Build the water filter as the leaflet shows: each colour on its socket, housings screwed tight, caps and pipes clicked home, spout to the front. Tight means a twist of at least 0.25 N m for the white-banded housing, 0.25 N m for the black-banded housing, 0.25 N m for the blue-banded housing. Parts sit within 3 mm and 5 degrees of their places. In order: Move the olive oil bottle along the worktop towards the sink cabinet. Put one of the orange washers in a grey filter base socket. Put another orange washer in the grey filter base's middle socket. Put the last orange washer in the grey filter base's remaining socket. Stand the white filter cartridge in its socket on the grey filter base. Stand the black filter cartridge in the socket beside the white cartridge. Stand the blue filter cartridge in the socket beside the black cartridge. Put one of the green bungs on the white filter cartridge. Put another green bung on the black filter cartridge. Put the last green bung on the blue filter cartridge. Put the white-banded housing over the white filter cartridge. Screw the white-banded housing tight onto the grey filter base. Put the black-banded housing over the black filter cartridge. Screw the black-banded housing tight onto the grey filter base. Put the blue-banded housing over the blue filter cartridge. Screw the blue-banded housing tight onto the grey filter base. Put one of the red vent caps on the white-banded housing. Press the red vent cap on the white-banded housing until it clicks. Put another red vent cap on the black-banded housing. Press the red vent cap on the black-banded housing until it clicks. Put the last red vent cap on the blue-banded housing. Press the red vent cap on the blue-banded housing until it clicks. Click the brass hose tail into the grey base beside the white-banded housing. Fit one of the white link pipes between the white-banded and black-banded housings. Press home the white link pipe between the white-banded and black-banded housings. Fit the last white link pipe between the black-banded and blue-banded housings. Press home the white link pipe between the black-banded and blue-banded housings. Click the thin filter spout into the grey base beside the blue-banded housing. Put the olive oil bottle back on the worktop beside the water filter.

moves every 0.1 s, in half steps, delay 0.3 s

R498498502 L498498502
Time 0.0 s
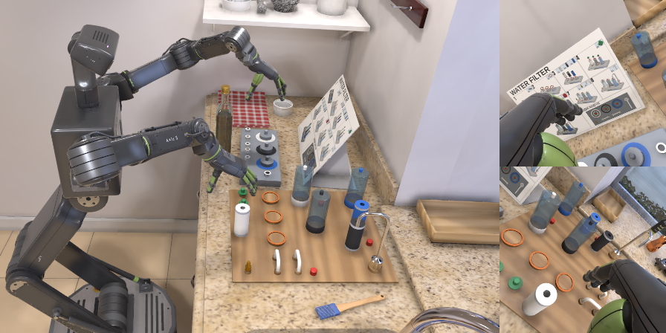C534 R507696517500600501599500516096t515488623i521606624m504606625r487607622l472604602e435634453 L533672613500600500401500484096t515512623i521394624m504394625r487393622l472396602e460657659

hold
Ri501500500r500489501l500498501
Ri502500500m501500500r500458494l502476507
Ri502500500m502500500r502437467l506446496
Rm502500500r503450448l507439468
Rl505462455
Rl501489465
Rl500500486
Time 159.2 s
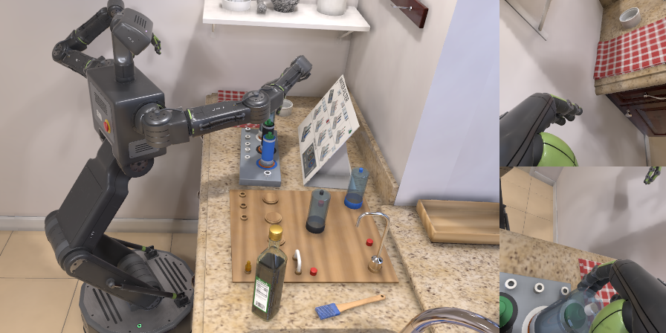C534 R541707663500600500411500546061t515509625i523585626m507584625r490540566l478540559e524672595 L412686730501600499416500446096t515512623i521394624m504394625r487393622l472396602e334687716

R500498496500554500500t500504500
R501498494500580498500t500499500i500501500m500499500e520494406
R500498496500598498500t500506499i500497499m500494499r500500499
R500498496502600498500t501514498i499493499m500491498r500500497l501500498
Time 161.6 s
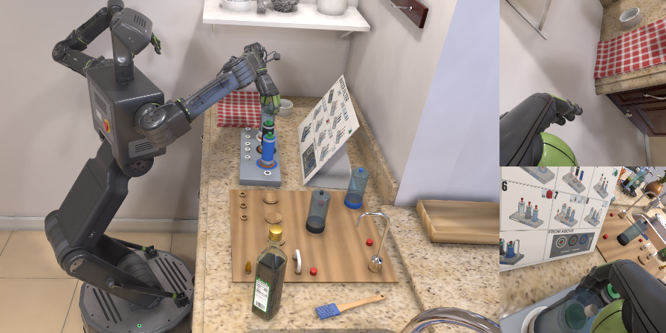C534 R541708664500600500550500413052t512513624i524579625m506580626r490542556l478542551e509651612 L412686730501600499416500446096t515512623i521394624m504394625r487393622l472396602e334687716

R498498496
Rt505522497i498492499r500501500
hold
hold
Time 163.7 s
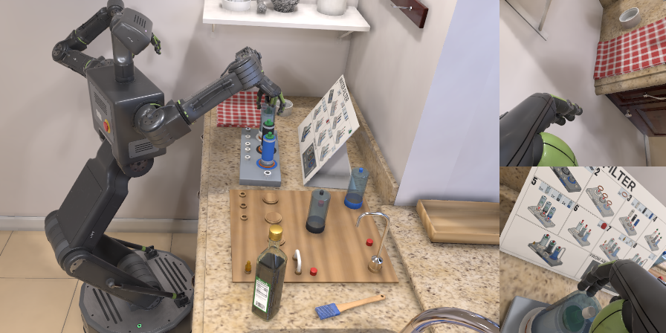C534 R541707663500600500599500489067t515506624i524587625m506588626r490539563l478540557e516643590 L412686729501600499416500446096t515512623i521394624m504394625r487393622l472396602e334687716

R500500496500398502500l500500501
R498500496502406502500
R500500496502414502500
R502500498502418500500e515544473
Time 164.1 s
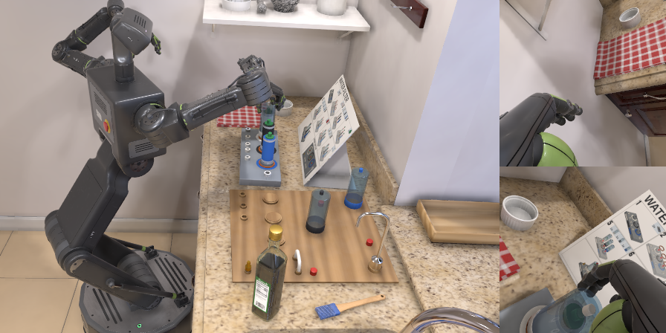C534 R541707663500600499577500563066t515506624i524587625m506587626r490540565l479539559e522649571 L412686729501600499416500446096t515512623i521394624m504394625r487393622l472396602e333687716

R500500498500420500500e517556490
R500498498500418500500e521574508
R500500496500414502500
R500502496500410502500
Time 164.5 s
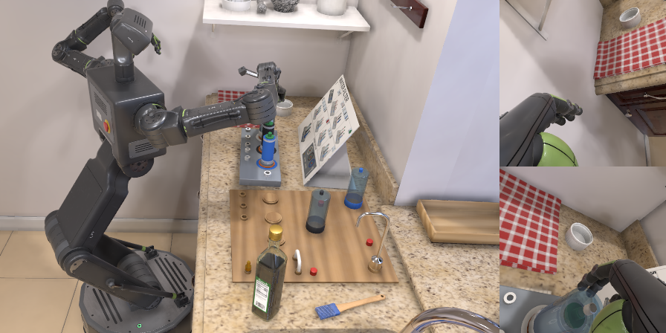C534 R541707663500600500525500597066t515506624i524587625m506587626r490540566l478539560e526660564 L412686729501600499416500446096t515512623i521394624m504394625r487393622l472396602e333687716

R500500498500404500500
R500498498502398500500
R498498498502404500500
R498498498500420500500e480496594
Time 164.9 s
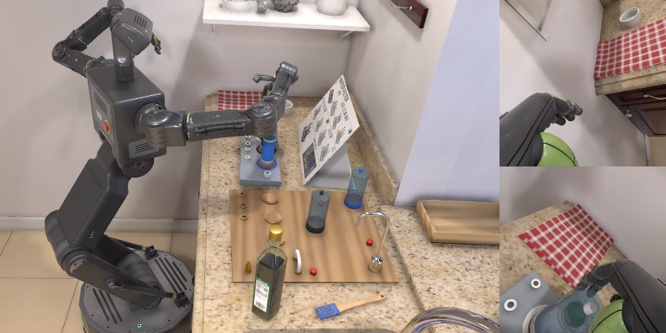C534 R541707663500600499459500591066t515506624i524587625m506587626r490540566l478539560e529672574 L412686729501600499416500446096t515512623i521394624m504394625r487393622l472396602e333687716

R498498496500446498500
R498496496500476498500
hold
hold
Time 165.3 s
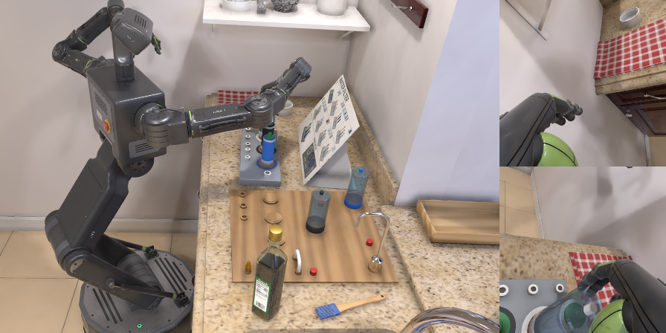C534 R541707664499600501415499553066t515506624i524587625m506587626r490540566l478539560e526673592 L412686730501600499416500446096t515512623i521394624m504394625r487393622l472396602e333687716

hold
R502502496t500505500i500495500m500495499
R502502496500504500500
R500502496t499505500i500495500m500495500
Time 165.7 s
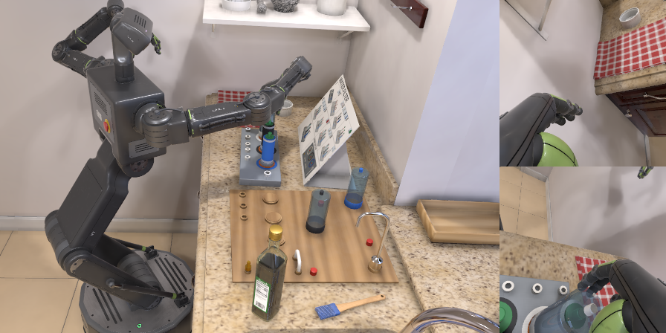C534 R541707663500600500414499551066t515506624i524587625m506587626r490540566l478539560e525673593 L412686729501600499416500446096t515512623i521394624m504394625r487393622l472396602e333687716

R500500496500508500500t499505500i500499500m501500500
R500498496500530498500i500501500m500501500
R500498496500556498500t500504500i500501500
R500500496500580500500t501503500i500497500m500496500e515490413
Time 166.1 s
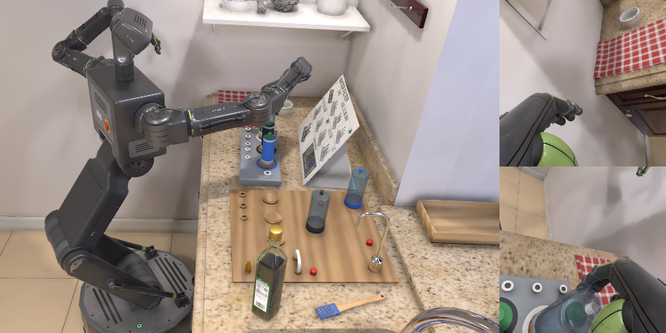C534 R541708663499600500416499554056t515512624i524582625m506583625r490540566l478539560e526673592 L412686730501600499416500446096t515512623i521394624m504394625r487393622l472396602e333687716

R500498496500594500500t502510499i499491499m500493499r500500498l501500498
R498496498502598498500t502518497i499488499m500489498r500500497
R498496498502594498500t502518497i499488499l501500497e493454435
R498496498502590500500t502520497i499487499m500489498r500500497
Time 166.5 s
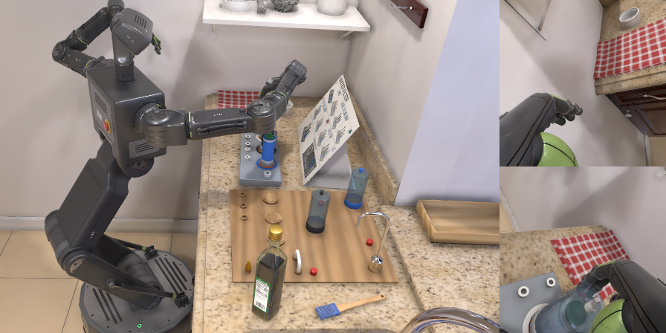C534 R542708663500600499457501590054t514514624i524583625m506583625r490540565l479539559e529671574 L412686729501600499416500446096t515512623i521394624m504394625r487393622l472396602e334687716

R500496498502584500500r500500497l501500497
R500496498502582500500
R500496498500584500500r500500497l500500498e484446514
R500494498500586500500l500500498
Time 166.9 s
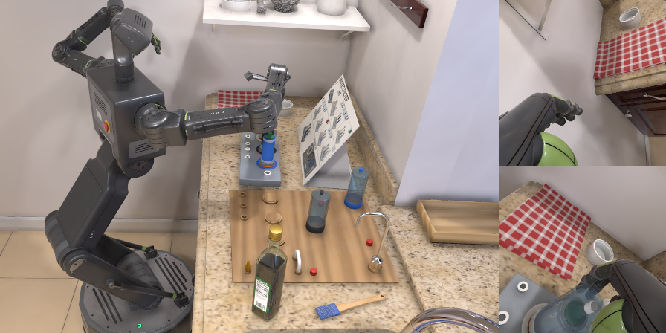C534 R541708663500600500522500597052t515514624i525581625m507581625r490540562l479539556e527662564 L412686729501600499416500446096t515512623i521394624m504394625r487393622l472396602e333687716

R500494498500590498500
R500494498502598498500m499491498r500501498l500501498e479456566
R502494498502604498500
R504494498500608498500e472474595
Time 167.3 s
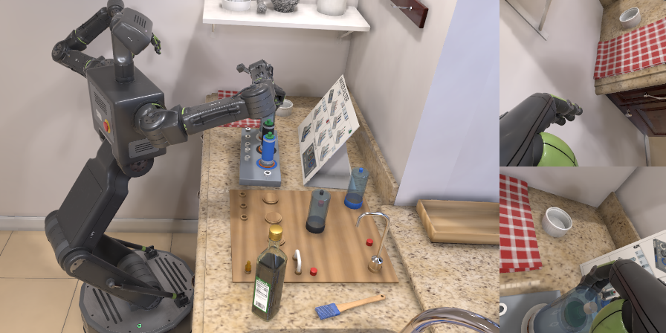C534 R541708663500600499577501564052t515514624i525581625m507580625r490540559l479539553e523651570 L412686729501600499416500446096t515512623i521394624m504394625r487393622l472396602e333687716

R504494498500608498500t503522496r500501499l500501499
R504492498500608498500e467498597
R504492498500606500500i498491499r499501499l500501499e466508595
R504494496500606500500e464516595
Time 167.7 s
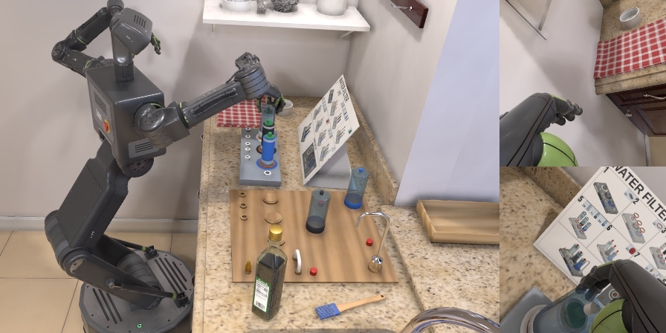C534 R541708663500600500600500491052t514513624i524580626m506579625r490541557l479541552e518646589 L412686730501600499416500446096t515512623i521394624m504394625r487393622l472396602e333687716

R500492496500596498500
R500492496500580498500m500493499r500502499
R500492496500552500500
R501492494500522500500
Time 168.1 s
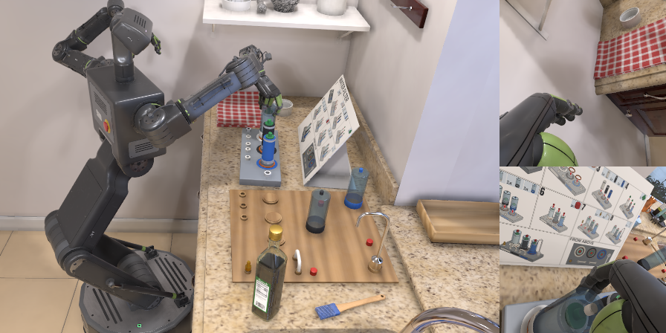C534 R541709663500600500566500425052t514513624i523580626m506580625r490542556l478542551e511649608 L412686730501600499416500446096t515512623i521394624m504394625r487393622l472396602e334687716

R501492494500506500500
hold
R498498496500500500500
hold
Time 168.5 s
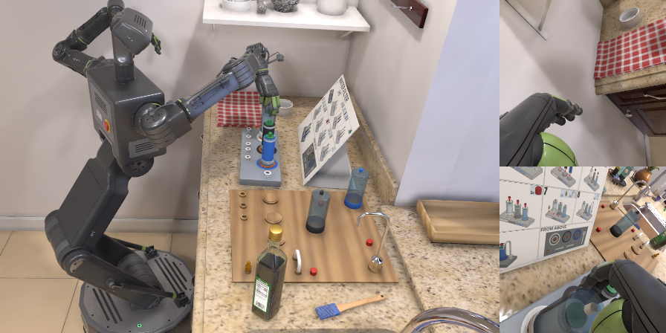C534 R541709663500600500547500412052t514513624i523580626m505580626r490543556l478542551e510653612 L412686730501600499416500446096t515512623i521394624m504394625r487393622l472396602e334687716

hold
hold
hold
R498498496500500500500
hold
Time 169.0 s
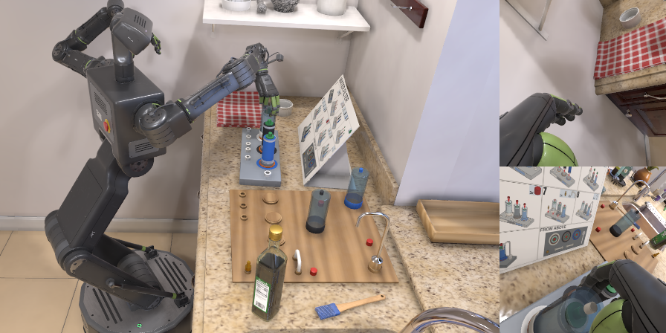C534 R541709663501600500547500412052t514513624i523580626m505580626r490543556l478542551e510653612 L412686730501600499416500446096t515512623i521394624m504394625r487393622l472396602e334687716

hold
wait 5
R500494496500502500500t502517498i499492499m501494498
R503492494500504502500t501506500i500497500m500498500
R503492494t500499500i500501500m500501500
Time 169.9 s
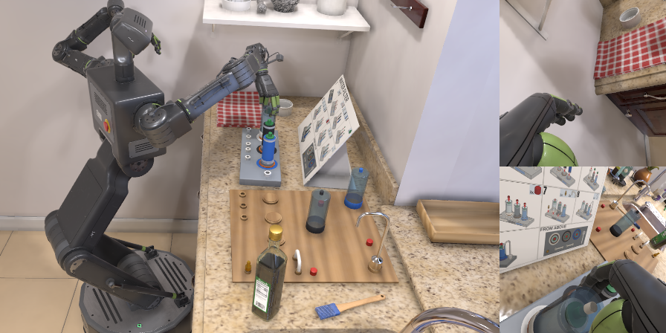C534 R541709663501600500547500412052t515514624i523581626m505580626r490543556l478542551e510653612 L412686730501600499416500446096t515512623i521394624m504394625r487393622l472396602e334687716

R502492496500498500500t500497500i500504500m500503500
R500494496500476498500t501496500i500506500m500506500
R500496496500448500500t501495500m500506500r500498504l500499504
R498498496500422502500r500499503l500499503
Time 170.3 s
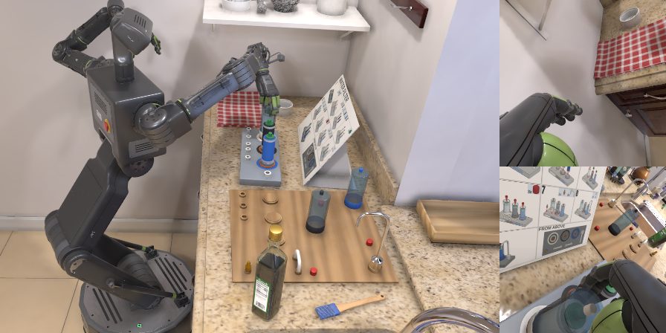C534 R541708663499600500546500411057t514510625i523582626m506581626r490543556l478542551e510653613 L412686730501600499416500446096t515512623i521394624m504394625r487393622l472396602e334687716

R498498498502404500500t500499500r500498507l501498506e522464428
R498498498502398500500r500499504l500499503
R498498496500396502500m501500500r500500504l500500503
R498500498500396502500r500500502l500500502e528498408
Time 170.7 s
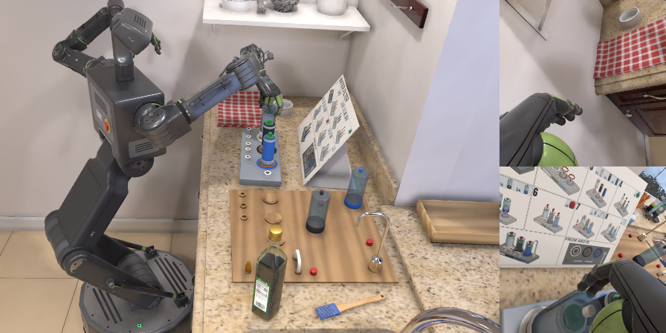C534 R542708663500600500586500448066t515506625i524586626m506587626r490542560l478540555e514647600 L412686729501600499416500446096t515512623i521394624m504394625r487393622l472396602e334687716

R498500498502398500500r500500502
R498500498502396500500r500500502
R498500496500398502500r500500502l501500501e523534418
R500498496500404502500r500499501
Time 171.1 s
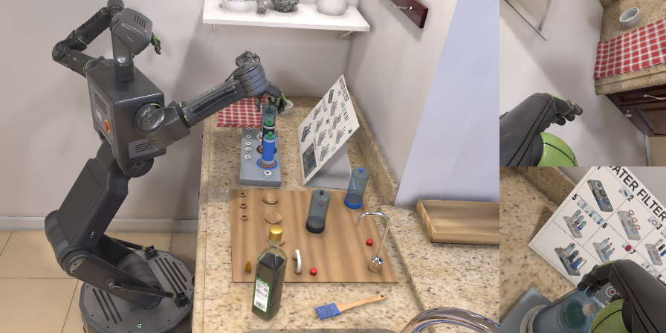C534 R541708663500600500597500525065t515507625i524587626m507587626r490541564l478540558e520646581 L412686729501600499416500446096t515512623i521394624m504394625r487393622l472396602e334687716

R500498498502414500500r500499501
R500500498502418500500
R500500498500418502500
R502500498500420500500e520570504
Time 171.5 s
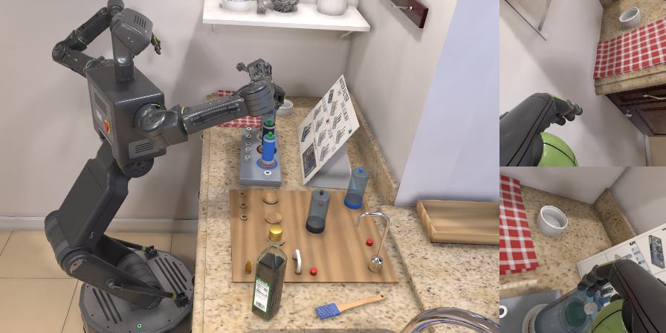C534 R541708663500600500556500583065t515507625i524587626m507587626r490540566l479539559e524654566 L412686729501600499416500446096t515512623i521394624m504394625r487393622l472396602e334687716

R500500496500414500500e520584522
R501502494500408500500
R500500496500402500500
R500498498500398500500
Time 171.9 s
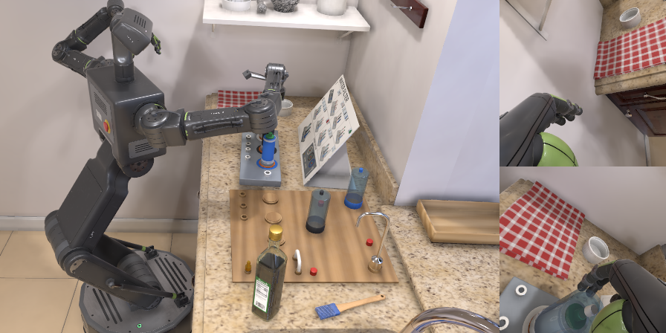C534 R541708663500600500497500600065t515507625i524587626m507587626r490540566l479539559e528669566 L412686729501600499416500446096t515512623i521394624m504394625r487393622l472396602e333687716

R498498500502408500500
R496498498502424500500
R498496496500452500500
hold
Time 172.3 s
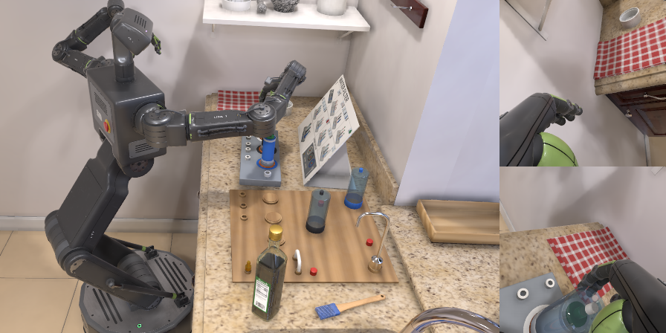C534 R542708663500600500432499573065t515507625i524587626m507587626r490540566l479539559e528675583 L412686730501600499416500446096t515512623i521394624m504394625r487393622l472396602e333687716

hold
hold
R500500496t500502500i500499500m500498500
R502502498500502498500t500504500i500496500m500495500
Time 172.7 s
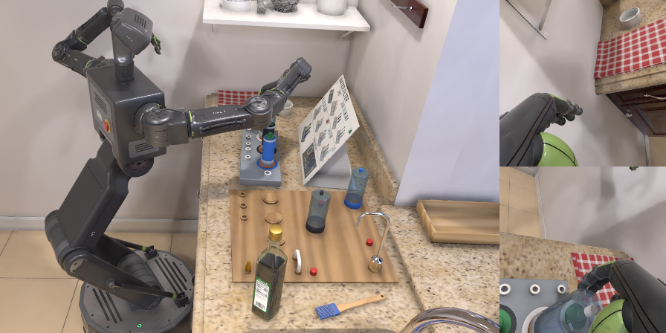C534 R541708663499600500418499557065t515507625i524587626m507587626r490540566l479539559e526675590 L412686729501600499416500446096t515512623i521394624m504394625r487393622l472396602e333687716

R502502498500504498500t500504500m500495500
R500498498500510500500t500504500i500497500m500495500
R500498496500530500500t500504500i500496500m500498500e508496463
R500498496500554500500t500504500i500496500m500500499
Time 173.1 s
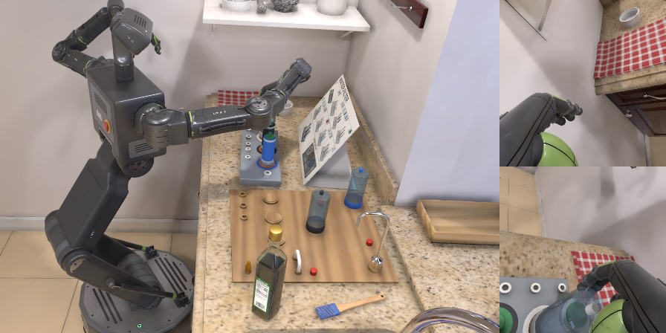C534 R542708663500600500419500558059t515510625i524583626m507583626r490540566l479539559e526675590 L412686730501600499416500446096t515512623i521394624m504394625r487393622l472396602e333687716

R500498496500578498500t500499500i500501500m500499500
R500498496500594498500t501506500i500497500m499494499r500500499
R500498496502598500500t501514498i499493499m499490498r500500497l500500497e501472420
R500498496504594500500t501520497i499490499m499488498e495452439
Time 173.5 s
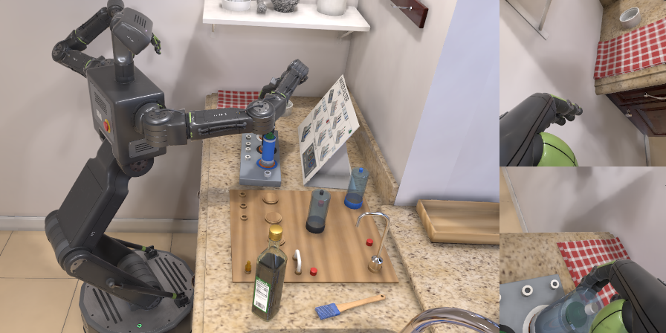C534 R542708663500600499446501584056t515512625i524582626m507583625r490540566l479539559e529675578 L412686729501600499416500446096t515512623i521394624m504394625r487393622l472396602e333687716

R500496496502590498500m500489498r500500497
R500496498502586498500t501520497i499489499m500487498r500500497l501501498
R500496498502586500500m500487497r500500497l501501498
R500496496502588500500t500520497r500500497l501501498e488452521
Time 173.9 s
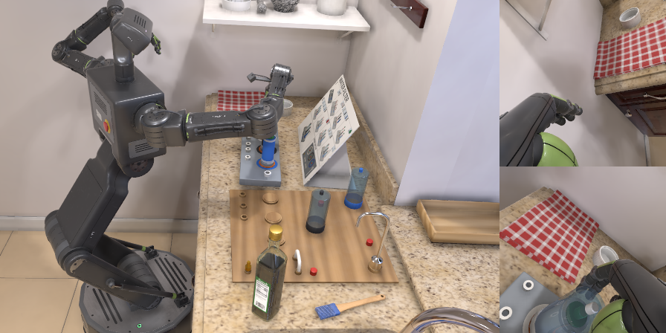C534 R542708663500600499513500599052t515514624i524581626m506582625r490540563l479540557e528667565 L412686729501600499416500446096t515512623i521394624m504394625r487393622l472396602e333687716

R502496496500590500500r500500497l500500498
R502494496500596500500
R502494496500602498500r500501497l500500498
R502494496500606498500e478468588
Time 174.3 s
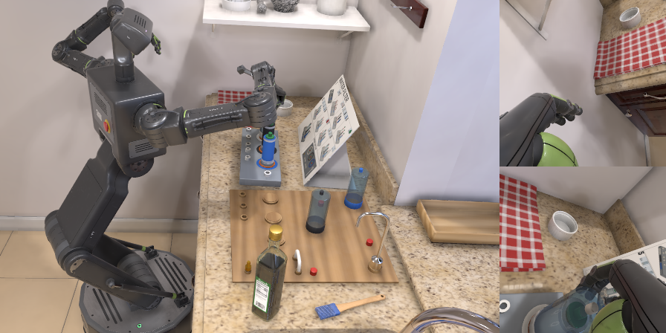C534 R542709663500600500571500570052t516514624i524581626m507581626r490540560l479541554e526657569 L412686730501600499416500446096t515512623i521394624m504394625r487393622l472396602e333687716

R502494496502604498500e472472591
R502494496500604498500i499491499r499501499l500501499e465478597
R502494496500604498500
R502492496500606498500
